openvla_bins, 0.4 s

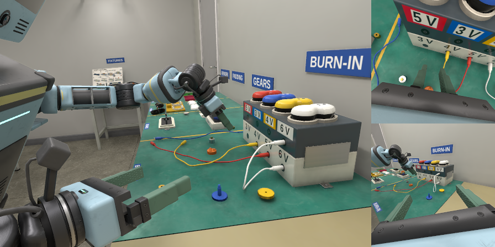R -46 87 345, 71 -19 68, 69 -3 -73, 110. L 147 5 770, 61 73 31, 14 28 -95, 31. Base. Camera 333, -8 -95 -29

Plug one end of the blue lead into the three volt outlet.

128 128 128 128 128 128 255 128 128 128 128 128 128 71 143 171 127
